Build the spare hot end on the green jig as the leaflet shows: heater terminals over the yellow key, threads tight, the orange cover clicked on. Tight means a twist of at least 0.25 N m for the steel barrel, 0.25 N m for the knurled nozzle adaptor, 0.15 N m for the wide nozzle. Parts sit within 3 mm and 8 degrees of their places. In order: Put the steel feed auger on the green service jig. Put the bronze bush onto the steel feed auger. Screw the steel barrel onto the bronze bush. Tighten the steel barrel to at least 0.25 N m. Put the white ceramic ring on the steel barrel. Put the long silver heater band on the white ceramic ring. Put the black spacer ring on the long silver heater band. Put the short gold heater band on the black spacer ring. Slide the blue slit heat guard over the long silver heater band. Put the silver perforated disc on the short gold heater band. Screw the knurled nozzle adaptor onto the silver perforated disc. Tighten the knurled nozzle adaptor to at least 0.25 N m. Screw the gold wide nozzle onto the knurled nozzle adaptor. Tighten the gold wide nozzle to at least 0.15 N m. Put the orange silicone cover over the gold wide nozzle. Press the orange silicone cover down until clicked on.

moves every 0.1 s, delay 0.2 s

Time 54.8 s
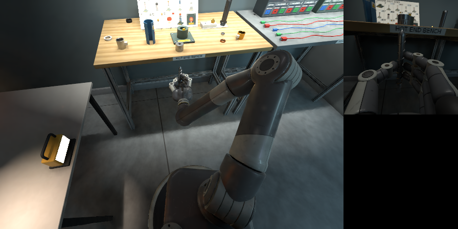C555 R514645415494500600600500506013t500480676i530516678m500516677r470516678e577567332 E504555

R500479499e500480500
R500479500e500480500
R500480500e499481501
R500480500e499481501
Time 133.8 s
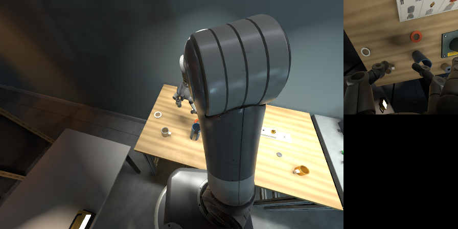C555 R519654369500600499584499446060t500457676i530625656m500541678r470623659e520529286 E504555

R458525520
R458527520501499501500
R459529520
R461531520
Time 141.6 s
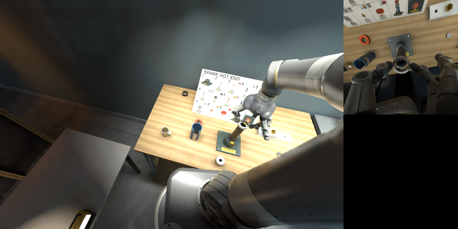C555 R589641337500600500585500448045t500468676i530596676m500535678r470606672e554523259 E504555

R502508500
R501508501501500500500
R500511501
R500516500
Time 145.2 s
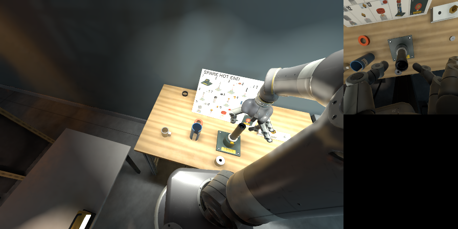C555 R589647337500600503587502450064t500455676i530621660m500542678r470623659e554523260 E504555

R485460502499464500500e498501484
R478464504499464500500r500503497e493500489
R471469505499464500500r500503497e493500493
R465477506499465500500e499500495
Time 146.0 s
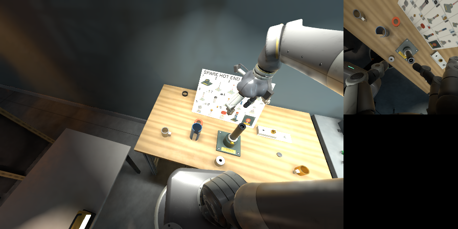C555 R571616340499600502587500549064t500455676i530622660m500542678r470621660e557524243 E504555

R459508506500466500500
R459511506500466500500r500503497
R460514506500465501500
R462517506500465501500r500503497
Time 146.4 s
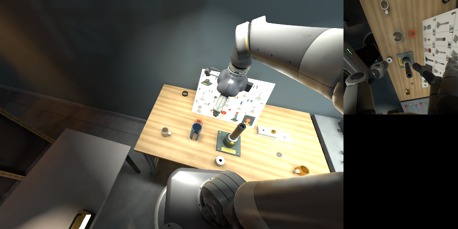C555 R552617343500600501548499587064t500455676i530622660m500542678r470620661e556524247 E504555

R462519505500466501500r500503497
R463520506501466501500r500503497
R464522506501465501500r500503497
R465524505501465500500r500503497
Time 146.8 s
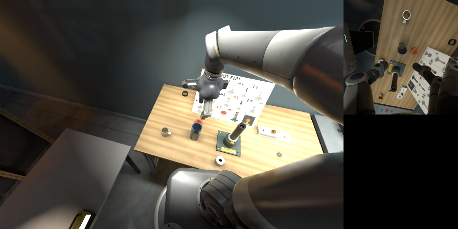C555 R534624345499600500496500600064t500455676i530622660m500542678r470618663e553523254 E504555

R467526505501466500500
R468527505501466501500r500505496
R469528505501465501500r500506495
R471530505501465501500r500506495
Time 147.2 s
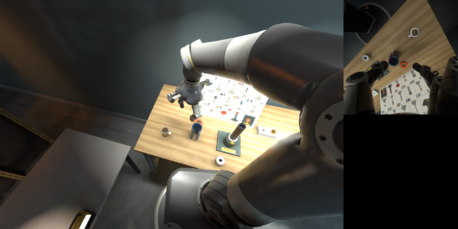C555 R518635348500600500444500583064t500455676i530622660m500542678r470616665e545522263 E504555

R472532505501466501500r500505496
R474534505501466501500r500505496
R476535504501465502500r500504496e471508522
R479536504501465502500e472510523
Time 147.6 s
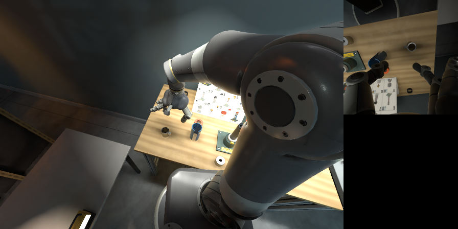C555 R506646349500600500412500547064t500455676i530622660m500542678r470619662e533524273 E504555

R481538504501465501500r500503497
R486539504501466501500r500503497
R489540503501467501500
R494534501500472501500
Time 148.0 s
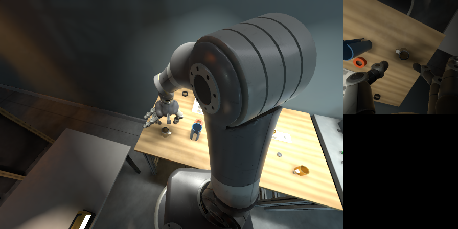C555 R496662351499600499400499494064t500455676i530622660m500542678r470621661e521528284 E504555

R498525501500479501500r500503497
R500513501501489501500
R500504500501497501500r500503497
Rr500503497
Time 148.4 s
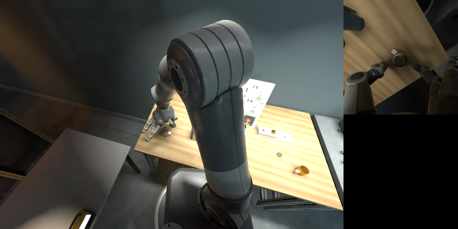C555 R491679352499600498414498449064t500455676i530622660m500542678r470620661e515534295 E504555

R501500500r500503497
Rt500501500i500503497m500499500r500506494
R501504501t500502500m500497500r500507494
R501510501t500501500m500499500
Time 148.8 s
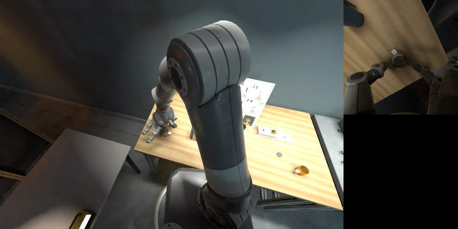C555 R491681352498600499417498444064t500455676i530622660m500542678r470618663e515534296 E504555

R501516501t500502500m500497500
R501519500t500501500m500499500
R500515500t500502500m500497500
R501510500t500501500m500499500
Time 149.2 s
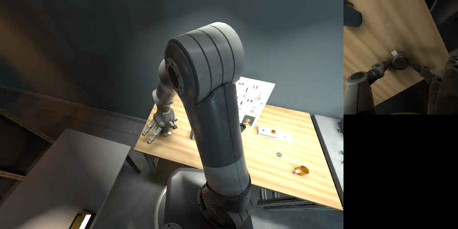C555 R491685352498600499417498444061t500456676i530621660m500541678r470623659e513536299 E504555

R501505500500500501500t500502500m500497500
Rt500501500i500503497m500501500
Rm500501500
hold
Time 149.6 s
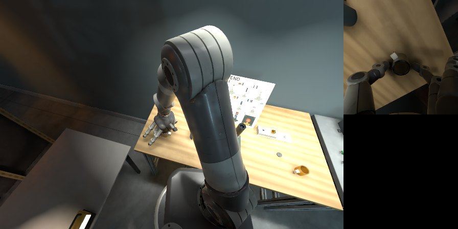C555 R492690352498600499417497444058t500458676i530621660m500539678r470624658e512538302 E504555

R500500500t500501500i500505496m500499500
Rt500505500m500495500
R500501500
Rt500505500m500495500
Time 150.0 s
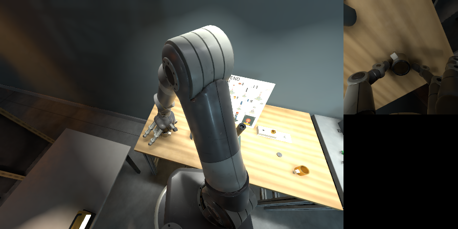C555 R491690352497600499417497444057t500458676i530622660m500539678r470624658e512538302 E504555

R500501500t500505500m500495500
Rt500505500m500495500
R500501499t500505500m500500501
R500501499500499499500t500501500m500501500
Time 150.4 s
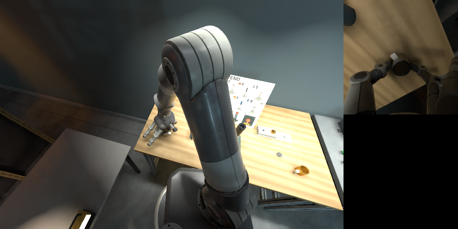C555 R491691352497600499417497444046t500464676i530625657m500533678r470624658e512539303 E504555

Rt500503499i500499501m500494498
R500500500500500500500t500507498i500495504m500485496r500497503
R500500500t500511497i500492506m500481495r500492506
Rt500511497i500493506m500483495r500490508
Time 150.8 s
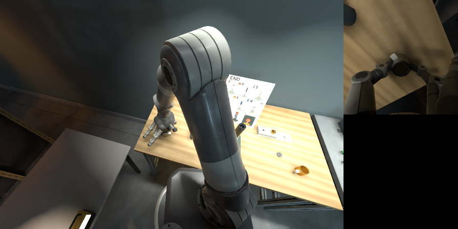C555 R491691352498600498418498443043t500466676i530624657m500532678r470624658e512539303 E504555

Rt500512497i500492506m500483495r500492506
Ri500492506r500492506
R500497500i500492506r500492505
R500493500i500492505r500492505
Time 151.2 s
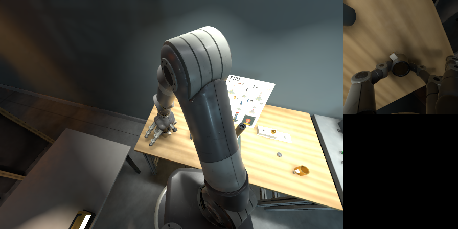C555 R491691352498600499417498444041t500467675i530614666m500530678r470613666e512539303 E504555

R500488500500501500500r500493504e501494490
R501484499500503500500i500497502r500493504e502493487
R506475499500508500500i500495502
R513465499500513500500i500496502r500496502
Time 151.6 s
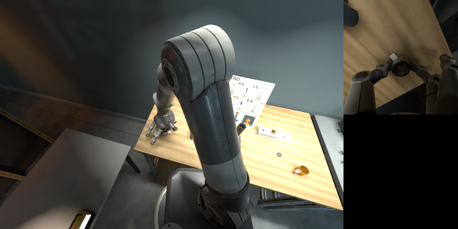C555 R491688352498600499417497444040t500467675i530605672m500530678r470605672e512538300 E504555

R521459497500516500500
R528458495500518500500i500495502r500497501
R534461494499519500500
R539464494499519499500r500497501
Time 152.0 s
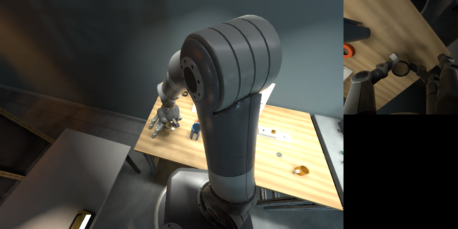C555 R498671351497600500407497463040t500467675i530601674m500530678r470599675e520530290 E504555

R542467494499519499500i500497501r500497501
R543469493499519499500
R545472493499519499500
R546474493499519499500
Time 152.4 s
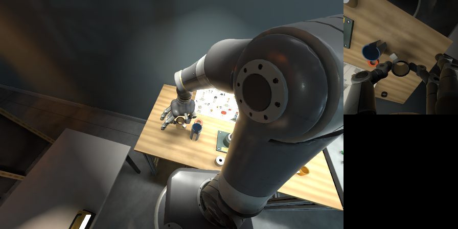C555 R516656348497600500400497492040t500467675i530596676m500530678r470595676e534524275 E504555

R547475493499519499500
R548476493500519499500
R549479492500519499500
R549480492499519499500
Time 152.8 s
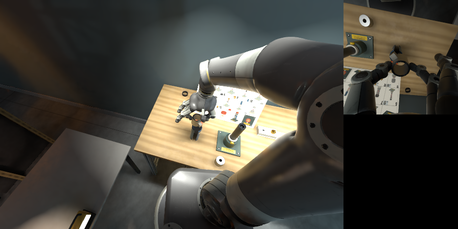C555 R536644345497600501402496521040t500467675i530595676m500530678r470594676e546522263 E504555

R550482493499519499500e512502484
R551484493499519499500
R551486492499519499500
R552488492499519499500
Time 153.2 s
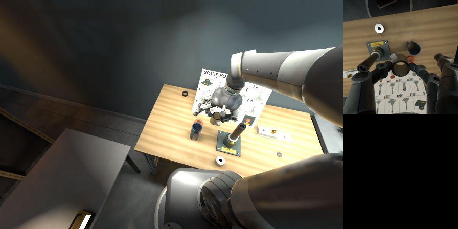C555 R558635341497600502413496548040t500467675i530595676m500530678r470594676e553523252 E504555

R551493492499518499500
R549499493499518499500
R537505495500515499500
R523509497500510499500
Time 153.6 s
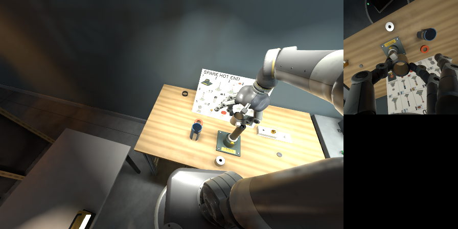C555 R580631338497600502430496571040t500467675i530595676m500530678r470594676e553523250 E504555

R511509498500506499500
R503506500
R501503500
R500501500500500499500
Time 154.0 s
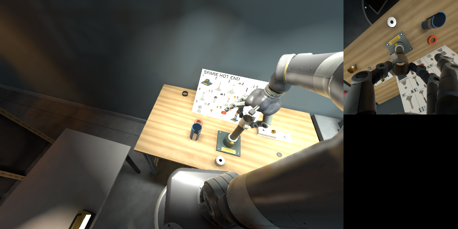C555 R589635337497600503441496580040t500467675i530595676m500530678r470594676e552522255 E504555

hold
hold
R500503500499500500500
R501506500498501501500
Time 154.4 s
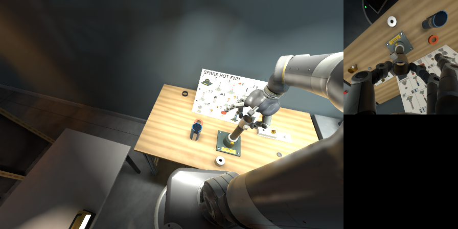C555 R589636337498600502441497581040t500467675i530595676m500530678r470594676e551522256 E504555

R500508500498501501500
R500509500
R500515499
R500521500
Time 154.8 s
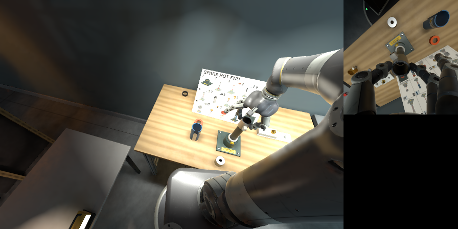C555 R590639337497600500442498581040t500467675i530595676m500530678r470594676e550522259 E504555

R500527500
R500531500
R500533500
R500533499
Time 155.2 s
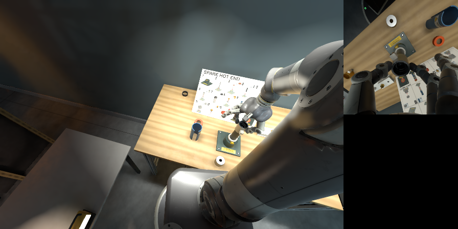C555 R590648337497600500442499581040t500467675i530595676m500530678r470594676e548523268 E504555

R500532499
R500529500e494508531
R500522500
R500514499
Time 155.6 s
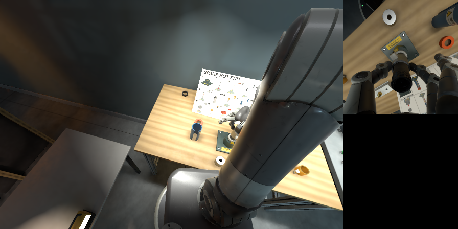C555 R590664337497600500442499581040t500467675i530595676m500530678r470594676e545525283 E504555

R500506499
hold
hold
R500501500t500506498m500491498
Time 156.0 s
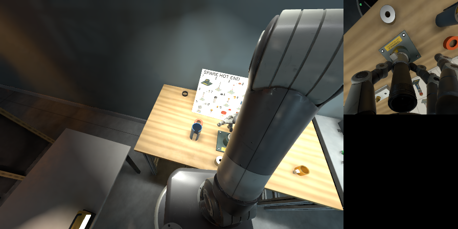C555 R590670336497600500442498581040t500467675i530595676m500530678r470594676e544528290 E504555

Rt500501500m500499500
Rt500498500m500501500
R500500500t500497500m500502500
Rt500496500m500503500
Rt500493500i500509496m500507500r500509496
Ri500519490r500517491
Ri500520488r500517490
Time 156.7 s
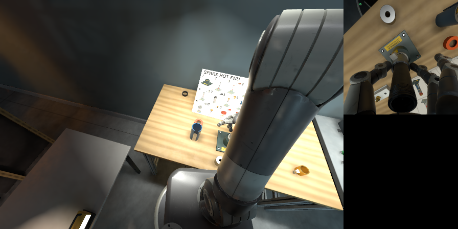C555 R590670336497600500442498581048t500463676i530595676m500534678r470595676e544528290 E504555

R500498500t500499500i500516489m500501500r500516489
R500491500i500512491r500514490
R500481500i500508493r500511492
R500467500i500505496r500506495
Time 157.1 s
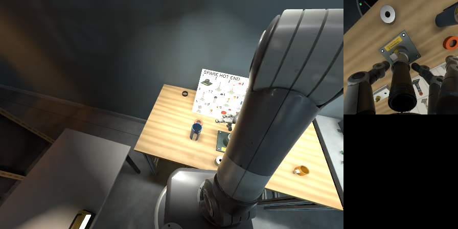C555 R590669336498600500442498581057t500459675i530618663m500539678r470615664e544527290 E504555

R500456500i500502498
R500450500i500504496r500501499
R499447500499499500500i500503497r500503497
R496447500499496500500i500503497
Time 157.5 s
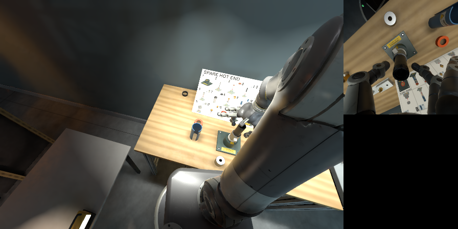C555 R590653337498600501442498581057t500459675i530622659m500539678r470622659e546524275 E504555

R492448501499492500500i500504496
R486450503499490500500
R480452505498490500500
R474455507498490500500i500503497
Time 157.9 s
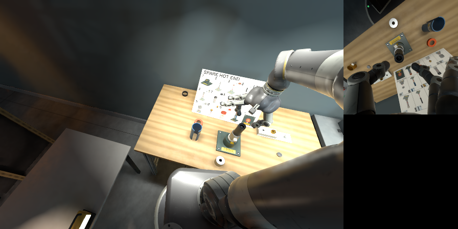C555 R587629337498600501435498576057t500459675i530622659m500539678r470622659e552523254 E504555

R468459510499490501500e507502491
R464463513499490501500
R461467516499490500500i500503497
R458473520499490500500
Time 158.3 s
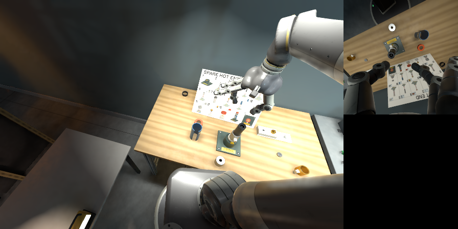C555 R575610340498600501424498565057t500459675i530621660m500539678r470622659e556524245 E504555

R456478523499490500500
R457483527500490500500
R457488530500490501500i500503497
R459494533500490501500
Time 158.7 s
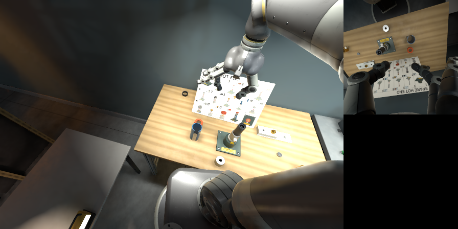C555 R557598350499600500415500553057t500459675i530621661m500539678r470622659e554523250 E504555

R462499537500490500500
R466505540500490500500i500503497
R469510542501490501500
R474514544501490501500i500503497
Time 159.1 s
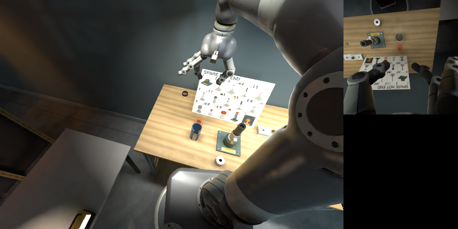C555 R539596365500600499408500539057t500459675i530619662m500539678r470622659e545522265 E504555

R479518544501490500500i500506494
R483523545501490500500
R486526544502490500500
R491529543502490501500e482520540
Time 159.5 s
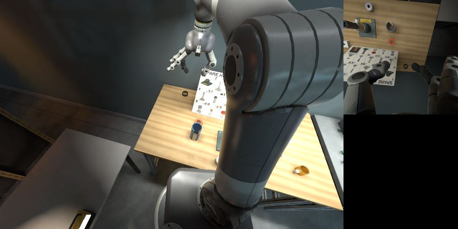C555 R528603384500600498403500524057t500459675i530618662m500539678r470622659e533526285 E504555

R494531542501490501500i500506495
R497534542502491500500i500503497
R499536541502491500500i500505496
R501537537502490500500
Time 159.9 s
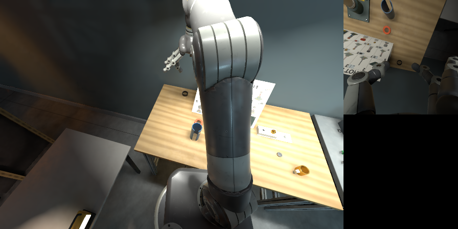C555 R523614401500600498401500510057t500459675i530620661m500539678r470622659e524536304 E504555

R503540536502490500500
R505542534502492500500
R506543531501494501500
R506544528501496501500
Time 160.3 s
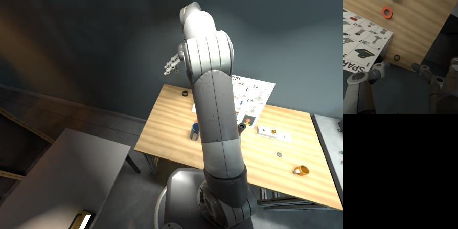C555 R523633420500600499400500493057t500459675i530624657m500539678r470622659e522548321 E504555

R507546526
R507548523502500500500e500530522
R507549520
R506550517
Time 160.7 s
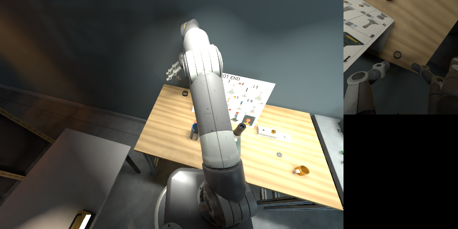C555 R525653432500600498401500489057t500459675i530624657m500539678r470622659e524563335 E504555

R507551514
R505549510
R504546506
R503534504
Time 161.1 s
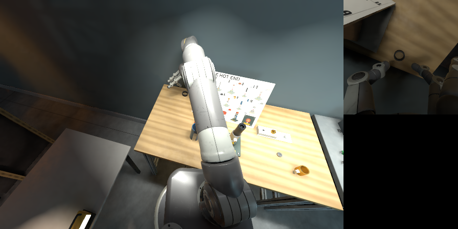C555 R527676439500600499401500489057t500459675i530624657m500539678r470622659e525578344 E504555

R502522502
R502510500
hold
R501499500
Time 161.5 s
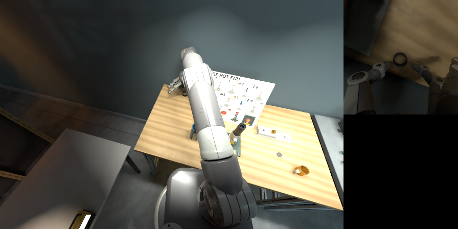C555 R527690440500600499401500489057t500459675i530624657m500539678r470622659e526587348 E504555

hold
R500501500
R501506500
R501511500
R501512500
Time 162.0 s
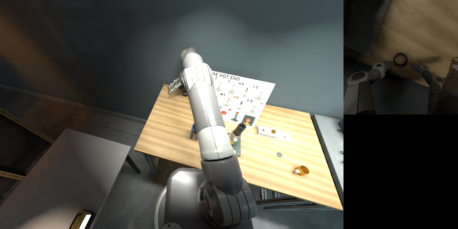C555 R528690440500600500401500489057t500459675i530624657m500539678r470622659e526587348 E504555

R500511500
R500509500
R500507500e496504500
hold
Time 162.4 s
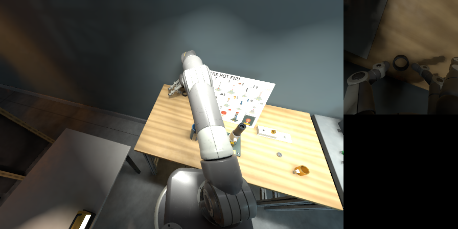C555 R528695440500600500401500489057t500459675i530624657m500539678r470622659e526589349 E504555

R500501499
hold
hold
Rt500504500m500496500r500502498
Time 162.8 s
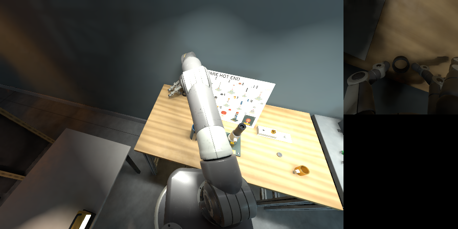C555 R528697440500600500401500489057t500459675i530624657m500539678r470622659e525590349 E504555

Rm500495500
Rt500504500m500495500
Rt500504500m500495500r500503497
Rt500504500m500495500
Rt500504500m500495500
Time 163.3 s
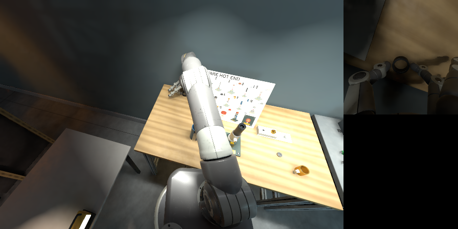C555 R528697440500600500401500489050t500462676i530624657m500535678r470621660e525590349 E504555

Rt500501500m500499500
Rt500503499i500498502m500494498r500503498
Rt500507498i500494505m500488496r500499501
Rt500509498i500493506m500485496r500494505
Ri500492506r500492506
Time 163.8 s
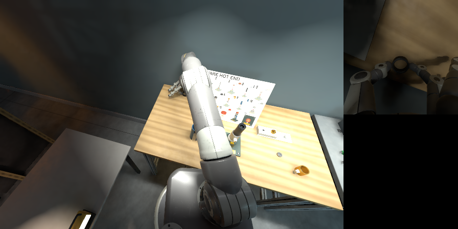C555 R528697440500600500401500489044t500465676i530624657m500532678r470621660e525590349 E504555

Rt500510498i500492506r500491507
Ri500492506r500493505
Ri500492505r500492505
Ri500492505r500496503
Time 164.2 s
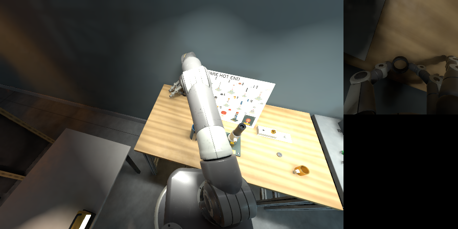C555 R528697440500600500401500489042t500465675i530615665m500530677r470614666e525590349 E504555

R500499500i500492505r500495503
R500496500i500492504
R500491500r500499501
R500487500i500496502r500498501
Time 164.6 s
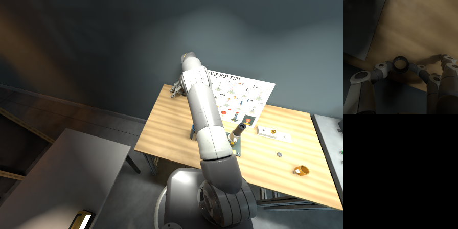C555 R528697440500600500401500489042t500466675i530605671m500531678r470607671e525590349 E504555

R500482499i500495502r500499501
R499471498r500499500
R498459495
R497452491500501499500r500503498
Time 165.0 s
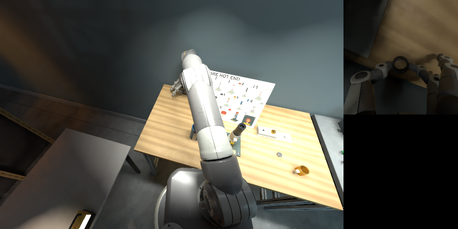C555 R528691440500600500401500489042t500466675i530598675m500531678r470604673e525587348 E504555

R496450487
R495450483
R495452479e494466477
R494454474499501500500e493465474
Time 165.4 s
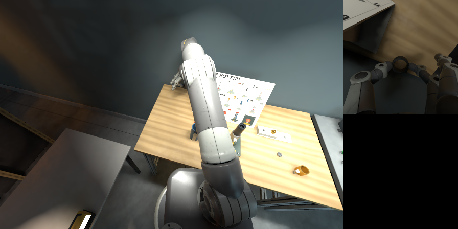C555 R526671437500600501401500490042t500466675i530595676m500531678r470603673e524573341 E504555

R494456470e495464471
R495459467499501500500
R496462463
R498466460
